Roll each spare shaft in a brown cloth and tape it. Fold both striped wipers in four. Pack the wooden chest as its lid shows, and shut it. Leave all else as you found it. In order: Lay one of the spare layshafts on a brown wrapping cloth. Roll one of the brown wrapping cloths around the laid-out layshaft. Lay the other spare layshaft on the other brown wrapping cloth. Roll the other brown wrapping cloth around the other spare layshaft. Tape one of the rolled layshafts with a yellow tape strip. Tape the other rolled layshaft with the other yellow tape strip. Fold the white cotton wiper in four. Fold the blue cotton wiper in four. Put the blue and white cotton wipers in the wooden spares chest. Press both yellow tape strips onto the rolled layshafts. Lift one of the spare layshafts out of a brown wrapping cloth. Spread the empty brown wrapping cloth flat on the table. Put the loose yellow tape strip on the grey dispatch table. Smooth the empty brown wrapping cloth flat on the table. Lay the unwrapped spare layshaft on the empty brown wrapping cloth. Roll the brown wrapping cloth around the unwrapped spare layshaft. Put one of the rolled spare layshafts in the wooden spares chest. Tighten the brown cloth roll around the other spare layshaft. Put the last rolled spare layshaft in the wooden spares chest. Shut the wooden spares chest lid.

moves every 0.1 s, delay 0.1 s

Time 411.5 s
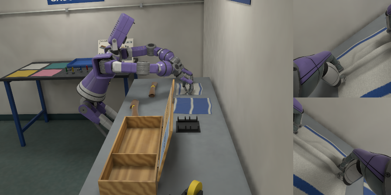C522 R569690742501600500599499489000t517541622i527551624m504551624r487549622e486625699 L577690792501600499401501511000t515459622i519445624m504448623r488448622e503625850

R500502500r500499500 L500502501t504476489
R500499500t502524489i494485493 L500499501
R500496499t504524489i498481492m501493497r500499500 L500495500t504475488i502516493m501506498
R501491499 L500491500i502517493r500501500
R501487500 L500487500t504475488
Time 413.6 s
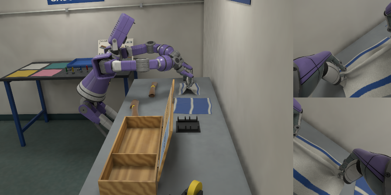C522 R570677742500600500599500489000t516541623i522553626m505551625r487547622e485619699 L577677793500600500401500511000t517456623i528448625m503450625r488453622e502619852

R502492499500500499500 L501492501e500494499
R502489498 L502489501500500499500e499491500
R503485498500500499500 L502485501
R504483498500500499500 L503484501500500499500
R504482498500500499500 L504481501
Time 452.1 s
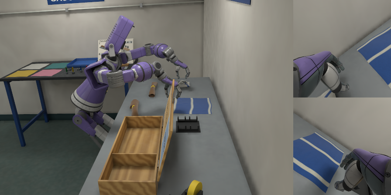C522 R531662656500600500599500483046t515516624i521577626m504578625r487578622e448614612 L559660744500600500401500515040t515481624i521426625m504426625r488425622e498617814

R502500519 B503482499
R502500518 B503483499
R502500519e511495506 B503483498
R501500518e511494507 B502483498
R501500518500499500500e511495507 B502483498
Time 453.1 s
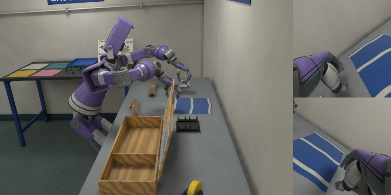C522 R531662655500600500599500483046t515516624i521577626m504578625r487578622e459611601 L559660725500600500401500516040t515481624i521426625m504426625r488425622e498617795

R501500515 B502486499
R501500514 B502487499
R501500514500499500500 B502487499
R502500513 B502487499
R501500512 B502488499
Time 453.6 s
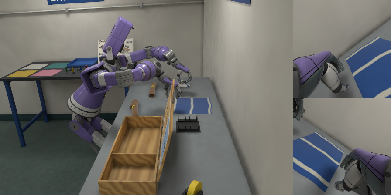C522 R531662655500600500599500483046t515516624i521577626m504578625r487578622e463610597 L559660717500600500401500516040t515481624i521426625m504426625r488425622e499617788

R501500512 B502489499
R501500511 B501490499
R501500511 B501490499
R501500510 B501491499
R501500509 B502491499
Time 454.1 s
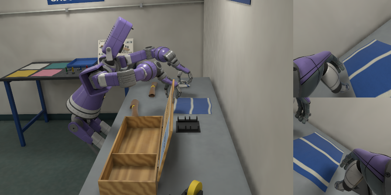C522 R531662655500600500599500483046t515516624i521577626m504578625r487578622e466609595 L559660711500600500401500516040t515481624i521426625m504426625r488425622e499617782

R501500508 B501492499
R501500508 B501493499
R500500507 B501494500
R500500506e502496503 B501495500
R501500505 B501495500
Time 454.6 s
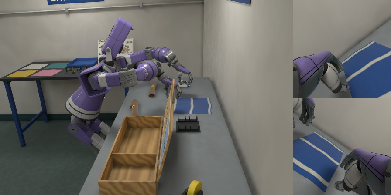C522 R531662655500600500599500483046t515516624i521577626m504578625r487578622e468608594 L559660707500600500401500517040t515481624i521426625m504426625r488425622e499617778

R500500504 B501496499
R500499504 B500497499
R500500503500499500500 B500498500
B500498500
R500500501
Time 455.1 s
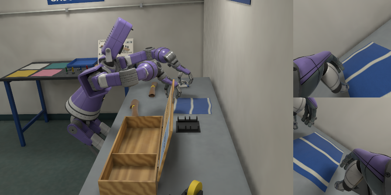C522 R531662655500600500599500484046t515516624i521577626m504578625r487578622e469608594 L559660706500600500401500517040t515481624i521426625m504426625r488425622e499617777

L500500500
hold
hold
hold
R501500500t500501500i500499500m500499500r500499500 L501500500t500501500i500499500m500499500r500499500
R506500499 L504500499i500498500m500498500r500498500
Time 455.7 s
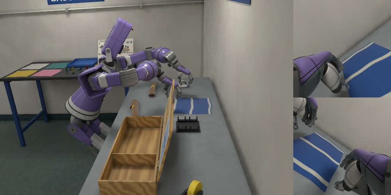C522 R531662655500600500599500484046t515516624i521577626m504578625r487578622e469608593 L559660705500600500401500517040t515481624i521426625m504426625r488425622e499617777

R512500499 L509501499
R520501498 L516502498t500501500
R527502498 L521503498
R535503497 L526505497
R539504497 L529507496
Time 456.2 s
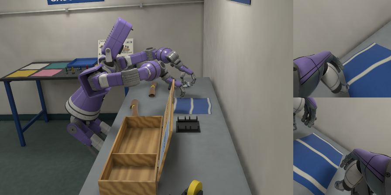C522 R539663654499600500599501484045t515517624i521576626m504577625r487577622e471609596 L565661705500600500401500517043t515482624i521424625m504424625r488423622e501618774

R540505496 L530509496
R541506496 L529510496
R540507496 L528512497e506503480
R539509496500501499500 L528513497e506504478
R540510496 L528514497
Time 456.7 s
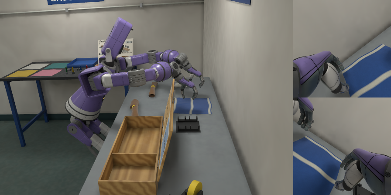C522 R561666653499600500599501483045t515517624i521576626m504577625r487577622e481614608 L581666704500600500401500517044t515483624i521424625m504424625r488423622e505621761

R540511496 L527515497
R539514496 L526517497
R538515495500500498500 L525519497
R535520496 L522522497
R531525496 L517524498
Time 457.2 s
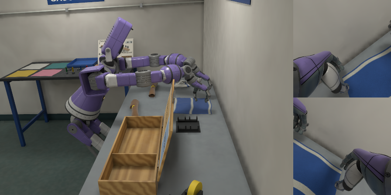C522 R579672652499600500599501483045t515517624i521576626m504577625r487577622e488620622 L593674703500600500401500517044t515483624i521424625m504424625r488423622e508626750

R522529497 L512525499
R513529498 L507523499
R506523499 L502518499
R502517500 L501513499
R501509500
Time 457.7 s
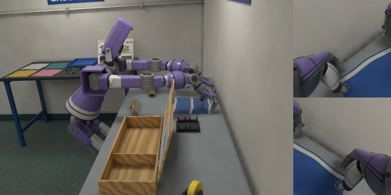C522 R589685651500600500599500483045t515517624i521576626m504577625r487577622e492631639 L599686702500600500401500517044t515483624i521424625m504424625r488423622e508633740

L500502500
hold
hold
R500502500 L500501500
R500504500 L500503500
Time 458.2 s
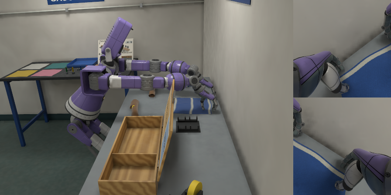C522 R589687651500600500599500483045t515517624i521576626m504577625r487577622e492632639 L599687703500600500401500517044t515483624i521424625m504424625r488423622e508633740

R500505500 L500505500
R501504500 L500505499
R500504500 L500505500
R500505500 L500505500
R500506500 L500505500
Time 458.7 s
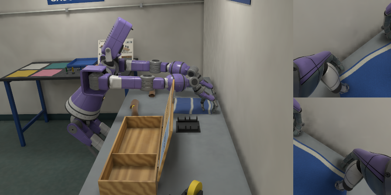C522 R589689651500600500599500483045t515517624i521576626m504577625r487577622e492633640 L599689702500600500401500517044t515483624i521424625m504424625r488423622e508634740

R500505500 L500505500
hold
Lt501501500
hold
R501505500
hold
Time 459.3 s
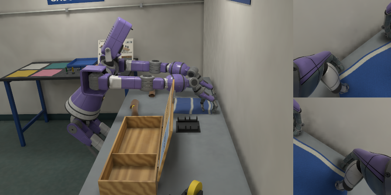C522 R589689651500600500599500483044t515518624i521576626m504577625r487577622e492633641 L599690703500600500401500517043t515482624i521424625m504424625r488423622e508635739

Lt501501501
Rt500502500i500497500m500497500r500497500 Lt501499500i500502500m500502500r500503500
R499505500t500508500i500491500m500492500r500491500 L500504500t501493500i500507500m500508500r500509500
R498505500t500511500i500488500m500488500r500488500 L498504500t500489500i500511500m500512500r500511500
R497505500t501502500i500498500m500499500r500494500 L497504500t501498500i500500501m500499500r500504500
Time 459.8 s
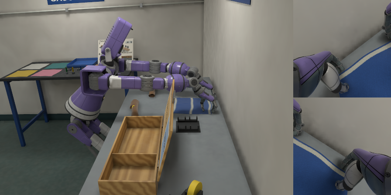C522 R589689652500600500599500483033t515522624i521569626m504570625r487569622e492633639 L598690703500600500401500517033t514478624i521430625m504431625r488431622e508635740

R497506500t501513498i500493498m500497499r500495500 L498504501t501487498i500505499m500502499r500503500
R497505501t502524493i500487496m501494498r500496500 L498504501t503476493i499512497m500506498r500503500
R497505501t503530490i499482495m501489497 L497504501t504470490i499518495m500511497
R497504501r500497500 L497503501m500509498r500503500
R496502500t502511496i500492498m500494499r500496500 L496501501t501489496i500508498m500506499r500504500
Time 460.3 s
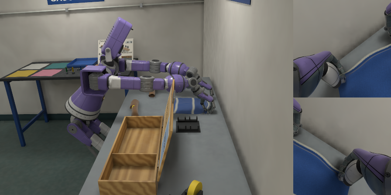C522 R587690652501600500599499483001t516543619i520557623m505561623r487563622e491632635 L597690703501600500401501517000t517455619i520441623m504438623r488436622e508635744

R496502500t501507498i500493498m500497500r500496500 L496501501t501493498i500507498r500504500
R496503500t501502500i500495499m500499501r500496500 L497501501t500497499i500506499m500502500r500504500
Rt500499501i500496500r500496500 L498502501t499501501i500504500m500501501r500504500
Rt500496502i500497500 Lt499504502i500503500m500500501
Rt499495502i500499500 Lt499505502i500501500m500499501r500503500
